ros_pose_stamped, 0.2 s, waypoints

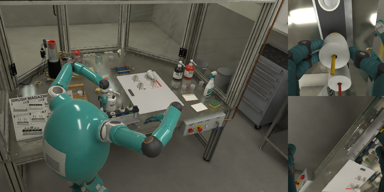R 243 -380 345, 4 41 -91, -20 90 39, 126, tips 0 -75 146, 12 74 147, -12 74 147. L 329 114 162, 0 1 -100, -65 -76 -1, 36, tips 0 26 144, 12 -26 146, -12 -28 146. Base. Camera -732 -820 1334, 71 40 -58, 56 -82 11
right_pose: {position: {x: 0.2428, y: -0.3804, z: 0.3446}, orientation: {x: -0.094, y: 0.973, z: 0.205, w: 0.043}}
right_gripper: {position: 0.1261}
right_thumb: {thumb_x: 0.0000, thumb_y: -0.0749, thumb_z: 0.1456}
right_index: {index_x: 0.0115, index_y: 0.0737, index_z: 0.1467}
right_middle: {middle_x: -0.0115, middle_y: 0.0737, middle_z: 0.1467}
left_pose: {position: {x: 0.3290, y: 0.1136, z: 0.1622}, orientation: {x: -0.939, y: 0.344, z: 0.001, w: 0.005}}
left_gripper: {position: 0.0361}
left_thumb: {thumb_x: 0.0000, thumb_y: 0.0261, thumb_z: 0.1443}
left_index: {index_x: 0.0115, index_y: -0.0264, index_z: 0.1458}
left_middle: {middle_x: -0.0115, middle_y: -0.0278, middle_z: 0.1460}
base: {forward: 0.0000, left: 0.0000, turn_left: 0.000}

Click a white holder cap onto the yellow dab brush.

right_pose: {position: {x: 0.2431, y: -0.3804, z: 0.3440}, orientation: {x: -0.094, y: 0.973, z: 0.206, w: 0.042}}
right_index: {index_x: 0.0115, index_y: 0.0736, index_z: 0.1468}
right_middle: {middle_x: -0.0115, middle_y: 0.0736, middle_z: 0.1468}
left_pose: {position: {x: 0.3299, y: 0.1139, z: 0.1612}, orientation: {x: -0.939, y: 0.344, z: 0.002, w: 0.005}}
left_gripper: {position: 0.0212}
left_thumb: {thumb_x: 0.0000, thumb_y: 0.0059, thumb_z: 0.1373}
left_index: {index_x: 0.0115, index_y: -0.0102, index_z: 0.1408}
left_middle: {middle_x: -0.0115, middle_y: -0.0096, middle_z: 0.1408}
base: {forward: 0.0000, left: 0.0001, turn_left: 0.000}
